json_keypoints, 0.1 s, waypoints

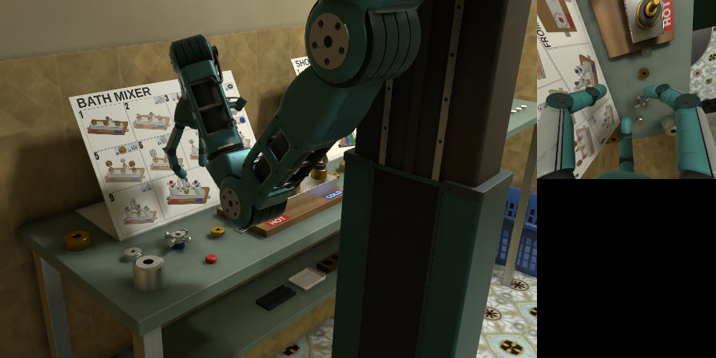R -15 -424 135, 0 0 -100, 71 70 0, 63, tips 0 -42 153, 33 19 153, -34 19 153. Base. Camera 620 369 526, -67 -64 -38, -69 72 1
{"arm": {"points": [-15.0, -423.3, 255.0, -44.4, -452.7, 135.0, 14.7, -394.6, 134.9], "thumb": [0.0, -41.9, 152.5], "index": [33.4, 19.3, 152.7], "middle": [-33.6, 19.4, 152.6]}, "base": [0.0, 0.0, 0.000]}

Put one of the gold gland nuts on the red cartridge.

{"arm": {"points": [33.8, -459.8, 285.0, 14.8, -487.8, 165.0, 53.1, -432.1, 164.9], "thumb": [0.0, -32.1, 151.1], "index": [24.6, 14.3, 149.7], "middle": [-24.5, 14.6, 150.1]}, "base": [-0.2, 0.0, 0.000]}
